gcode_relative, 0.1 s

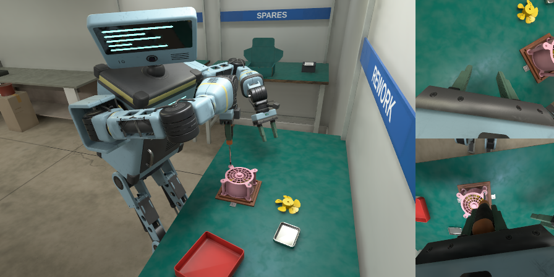R 346 103 232, 4 1 -100, -36 93 -1, 30. L 418 339 126, 43 -22 -87, -46 -89 0, 55. Base. Camera 853 -707 751, -53 69 -49, 81 58 -6

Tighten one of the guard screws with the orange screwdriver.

T1 G91 G1 X-0.1 Y0.7 Z-0.3 A0.1 B0.3 C11.5 S0.0
